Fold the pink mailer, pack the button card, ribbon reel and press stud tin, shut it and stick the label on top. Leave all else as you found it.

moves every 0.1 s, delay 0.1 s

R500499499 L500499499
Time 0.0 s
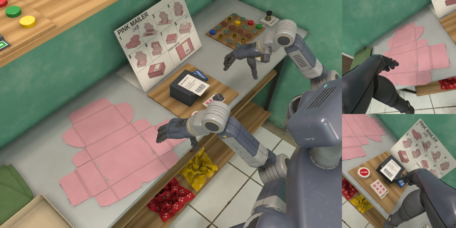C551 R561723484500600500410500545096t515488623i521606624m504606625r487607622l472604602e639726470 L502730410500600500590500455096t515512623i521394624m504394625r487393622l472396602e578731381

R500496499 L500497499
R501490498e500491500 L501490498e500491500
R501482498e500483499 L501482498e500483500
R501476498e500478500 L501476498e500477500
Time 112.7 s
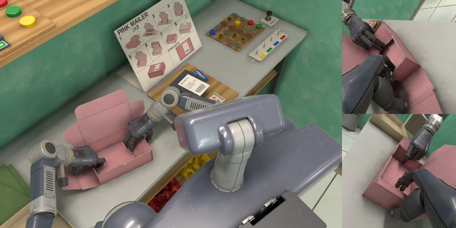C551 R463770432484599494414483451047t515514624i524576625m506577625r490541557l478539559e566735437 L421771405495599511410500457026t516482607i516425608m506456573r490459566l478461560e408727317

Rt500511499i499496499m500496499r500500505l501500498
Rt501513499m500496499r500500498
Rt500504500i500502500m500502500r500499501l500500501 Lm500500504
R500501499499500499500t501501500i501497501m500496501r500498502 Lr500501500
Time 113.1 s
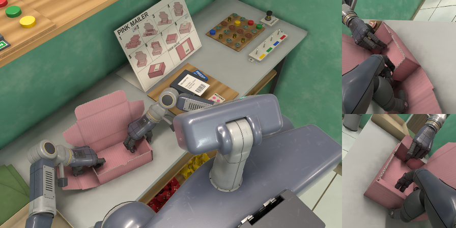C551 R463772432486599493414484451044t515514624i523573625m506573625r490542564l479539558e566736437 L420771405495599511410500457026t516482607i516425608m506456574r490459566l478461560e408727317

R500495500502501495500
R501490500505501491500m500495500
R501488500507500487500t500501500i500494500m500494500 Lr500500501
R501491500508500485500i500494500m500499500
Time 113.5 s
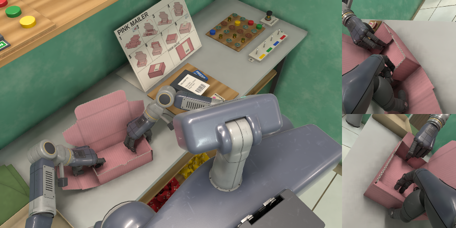C551 R464770432494600497413493451041t515514624i524570626m506570626r490540566l478539560e563731440 L420771405495599511410500457026t516482607i516425608m506457574r490460565l478461560e408727317

R501496501508500484500i500494500
R502500501508500485500t500503500i499498499m500498499 Lm501500503
R502501501507500488500t500509499i499496498m500495498r500500499l500500499e480480507
R502501501506500491500i499496499r500500498l500500498
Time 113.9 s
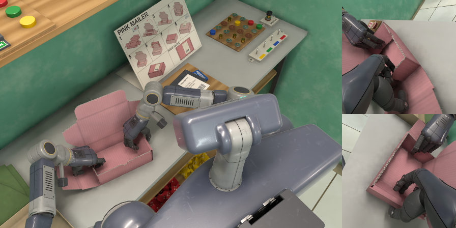C551 R465767433517598509415520452038t515514624i524566626m506568625r490540566l478539560e553721445 L420771405495599511410500457026t516482607i516425608m506457574r490460566l478461560e408727317

R502500501503500495500t500507499i500496499m500496499
R503500501t500504500i500496500m500496500r500501498l501500498 Lr500499502
R503499502t500503500i500496499m500496500
R503499502t500503500i499496500m500496500 Lm499499502
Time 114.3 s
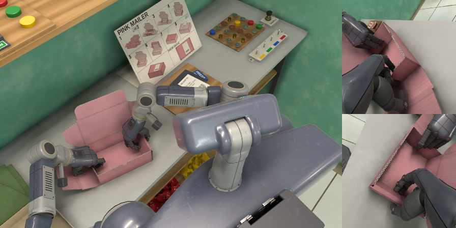C551 R466768434526596514417529453025t515523623i524563625m506564624r490540564l478539558e550717447 L420771405495599511410500457026t516482607i516425608m507457575r490460566l478461560e408727317

R503499501t500503500i499495499m500496499
R503499501t500503500i499495499m500496499
Rt500503500i500495499m500495499
R501500501i500495499
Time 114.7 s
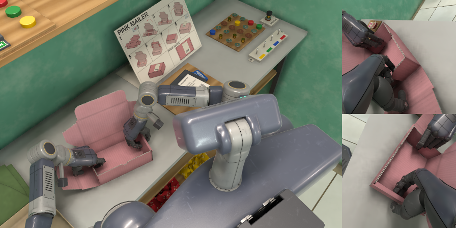C551 R467767434525596514417529453019t515527623i523561625m506561625r490541563l479539557e551717447 L420771405495599511410500457026t516482607i516425608m507457575r490460567l478461560e408727317

Rt500503499i500495499m500495499 Lr500500501
Rt500502500i499495499 Lm499500502r499500500
Lr499500500
Lr500501500
Lr501500500
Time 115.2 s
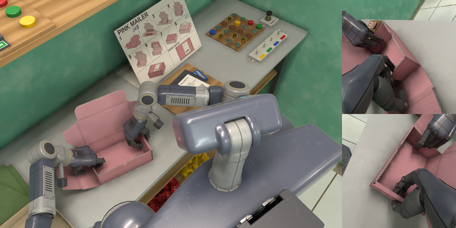C551 R467767434525596514417529453014t515530623i523559625m507559625r490541563l479539557e551717447 L420771405495599511410500457026t516482607i516425608m506457574r489460566l478461560e408727317

hold
Lm500499502
hold
Lm500499501
Lr500500501
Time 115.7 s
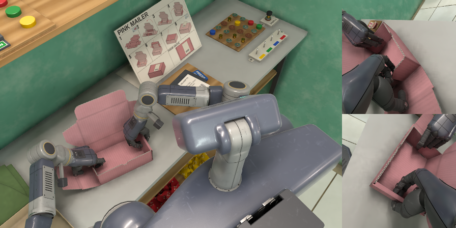C551 R467767434525596514417529453014t515530623i523559625m507559625r490541563l479539557e551717447 L420771405495599511410500457026t516482607i516425608m506456574r490460565l478461560e408727317

hold
Lm500500502r500500502
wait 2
R502499501498500503500
R503498501496500506500
R503498501496500508500
R502498501496500508500 Lm500500501r501499501
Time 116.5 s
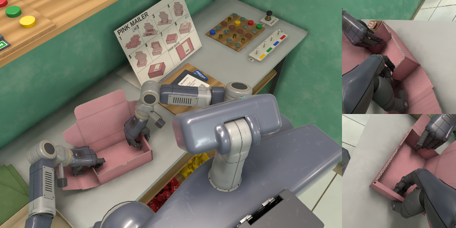C551 R467767434521597511416524452014t515530623i523559625m507559625r490541563l479539557e553718446 L420771405495599511410500457026t516482607i516425608m506456574r490460566l478461560e408727317

R502499501497500506500t500504499i500493498m499494498r500500499l500500499
R501499501498500503500t500506498i499492498m499493498
Rt500506498i499492498m499493498r500500499
Rt501506498i499492498m500493497r500500499l500501499 Lm500500502r500500502
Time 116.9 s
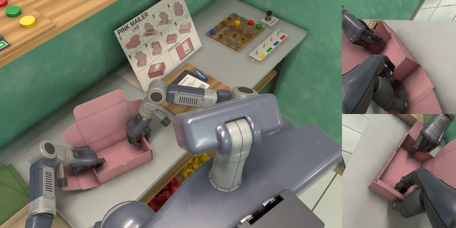C551 R467766434512599507414514451011t515532623i524558625m506558625r490541562l479539556e558722445 L420771405495599511410500457026t516482607i516425608m506456574r491460566l478461560e408727317

Rt501508498i499492498m500493497
Rt501509498i498492497m500492497r500501499
Rt501510498i498491497l500500499
Rt501509497i498492497m499493497r500500499
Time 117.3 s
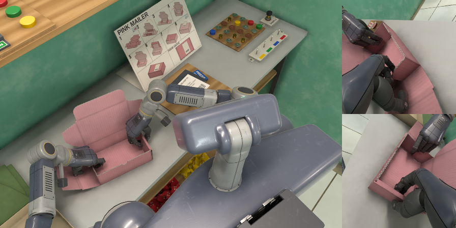C551 R467766434512599507414514451009t516532623i524557626m507557625r490541561l479540556e558722445 L420771405495599511410500457026t516482607i516425608m507457574r490460566l478461560e408727317

R501501500501500498500t500503499i500497499m500497499
R500503500503500496500t500499500i500501500m500501500r500499501l500500501 Lm499500501r499500501
R500504499504500493500t500498500i500502500m500502500r500500501l500500501
R499505499504500492500t500497500i500503500m500503500
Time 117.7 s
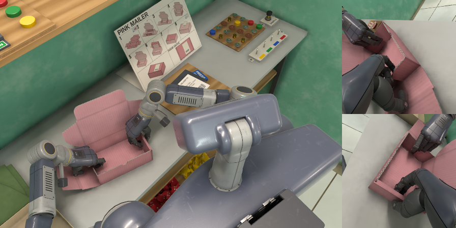C551 R467767434515598509414517451010t516532623i524557626m507557626r491541561l478540555e556721446 L420771405495599511410500457026t516482607i516425608m506457574r490460566l478461560e408727317

R498506499505500492500t500496500i500504500m500504500
R498508498505500492500
R499507499504500493500t501500500e485492501 Lr501500501
R499505500503500494500t500501501i500505500m500505500r500500502l500500501e488492501
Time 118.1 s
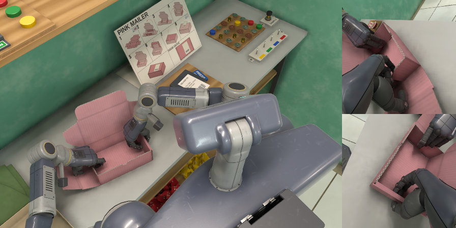C551 R467770434527595515417531453018t515528623i524561626m507561626r491541562l478540556e549718446 L420771405495599511410500457026t516482607i516425608m506457574r489460566l478461560e408727317

R500503500502500496500l500500502
R500501499 Lm500499502
Rr500500502
hold
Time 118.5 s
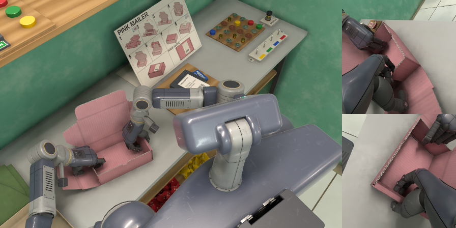C551 R467771434533593518420538454023t515528624i524566626m507566626r491541563l478540557e546715447 L420771405495599511410500457026t516482607i516425608m506457574r490460566l478461560e408727317

Rr500499501l501499501 Lm500499503
Rt499500500i500494500m500494500r499499502l501499502
hold
R501500500t500503499i499498499m500499499r500500501 Lm500500503
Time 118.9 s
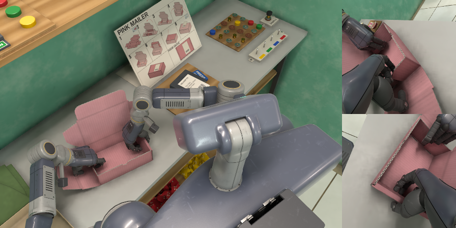C551 R467771434533593518419537454022t515527624i524565626m507565626r490540566l479539559e546716447 L420771405495599511410500457026t516482607i516425608m506456574r490460566l478461560e408727317

Rt502517495i499495497m499495496r500501498l500500499
R502499501t503528490i498489495m499489494r500500497l500500497
R502499501500500501500t504530488i498485494m499485493r500500497l501500497
R501498500499500502500t503525490i498486495r500500497 Lm500500502
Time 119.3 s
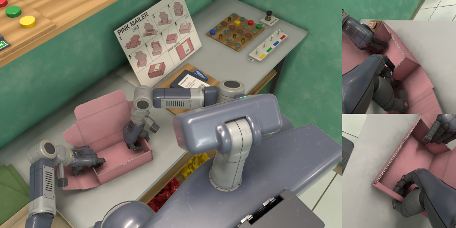C551 R468771434533593518419537454010t516536622i523561624m506561623r490540564l479539558e546716447 L420771405495599511410500457026t516482607i516425608m506457575r490460566l478461560e408727317

R499498499499500502500m500491496l501501498
R499499499499500502500t503524490m500491497r500500497l500500498
Rt503525489i498491497l500500498
Rr500500497l500500498
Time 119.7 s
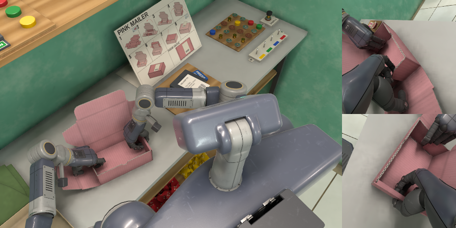C551 R468771434530594517419535453006t516536623i523557623m507557623r490541562l479540555e548716447 L420771405495599511410500457026t516482607i516425608m506457574r490460566l478461560e408727317

Rm499491496r500500497l500501498
Rt502526488i499491497l500501498
Rr500501497l500501498
Rl500501498 Lm500499502r499499500
R500500500
R500501500r500501498l500501499
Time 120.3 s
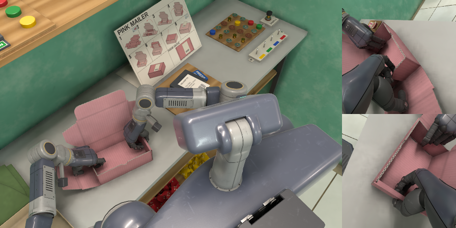C551 R468770434530594517419534453006t515536623i523557624m506557623r490543559l478541552e548717447 L420771405495599511410500457026t516482607i516425608m506457574r490460566l478461560e408727317

R499503500501501499500 Lr500500501
R499505499
R499506499501500498500r500499498
R500507500
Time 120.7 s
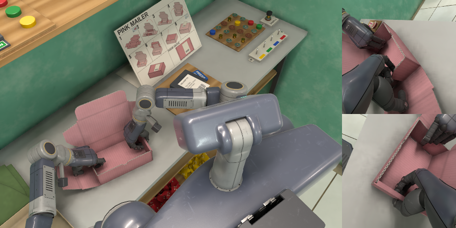C551 R468771434530594517418534454006t515536623i523556623m506557623r490544557l478542551e548717446 L420771405495599511410500457026t516482607i516425608m506457574r490460566l478461560e408727317

R500508500 Lr501500501
hold
hold
R500505500t502518494i499494498m499494498
R500503500t500504499i500499500m500499500
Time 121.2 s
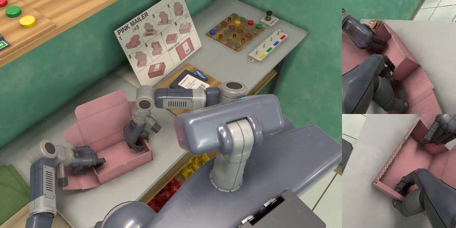C551 R467771434530594517418535454005t515535623i523556623m506557622r490543556l478542551e548717446 L421771405495599511410500457026t516482607i516425608m507456574r490460566l478461560e408727317

R500502500t500499500i500501500m500501500
Rt500498500i500502500m500503500 Lm499500502
R499502499t500497500i500504500m500504500
R499501499
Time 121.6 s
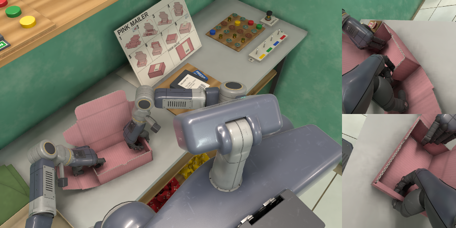C551 R467771434531594517419535454009t515533623i523557623m506558623r490543556l478542551e548717446 L420771405495599511410500457026t516482607i516425608m506456574r490460566l478461560e408727317

R499498499500500501500 Lr500500501
R500495499499500502500t500500499i500499500 Lm500500502
R501490500497500505500i500499500
R502487501495500509500
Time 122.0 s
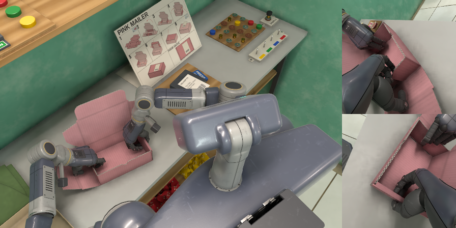C551 R467771434530594517418534454015t515530623i523560624m506561623r490543556l478542551e548717446 L420771405495599511410500457026t516482607i516425608m506457574r490460566l478461560e408727317

R503489502493500512500e524509499
R505493502492500514500
R505497502491500515500t500499501i500502501m500501501r500499502l500499501
R504500502491500515500t500498501i501504501m500503501r500497503l501497503 Lr499500501
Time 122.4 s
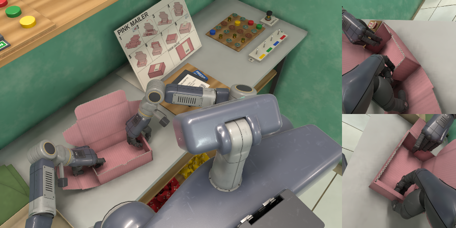C551 R468766434513599507414515451014t515531622i523559624m506561623r490543556l478542551e558721446 L420771405495599511410500457026t516482607i516425608m506457574r490460566l478461560e408727317

R502502501494500512500t500498502i501505501m500504502r500498506l500499504
R500502500496500508500t500498501i501504501r500499504l500499503
R500501500i500503501m500502501l500501504
Rr500501504l501499504
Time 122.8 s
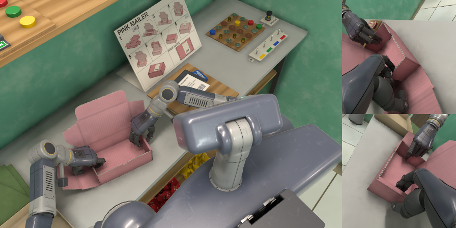C551 R468767435495600497413494451021t515528624i524564625m506564625r490540561l478540555e566730441 L420771405495599511410500457026t516482607i516425608m506457574r489460566l478461560e408727317

Ri500501500l501499504 Lr501500501
Rm500501500r500500502
Rr500500502 Lm500499502
Rr500499501
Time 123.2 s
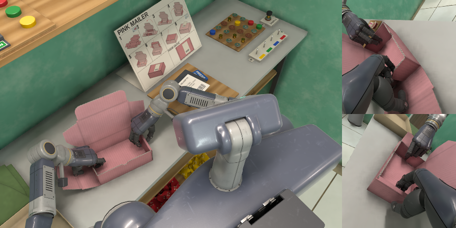C551 R468767435494600497413493451023t515528624i524566625m506566625r490541565l479539559e567730440 L420771405495599511410500457026t516482607i516425608m506457574r490460566l478461560e408727317

R500501499
hold
Rr500500501
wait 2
R500501499t500504500i500496500m500496500
R500502499 Lm500500503
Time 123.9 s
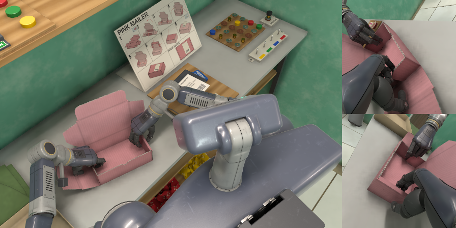C551 R468767435494600497413493451023t515528624i524566625m506566625r490540566l479539559e567731440 L420771405495599511410500457026t516482607i516425608m506456574r490460566l478461560e408727317

R500503500i500496500m500496500
R500503500t500503500i500495500m500496500
R500504500t500503500m500496500
R501505500i500495500m500496500
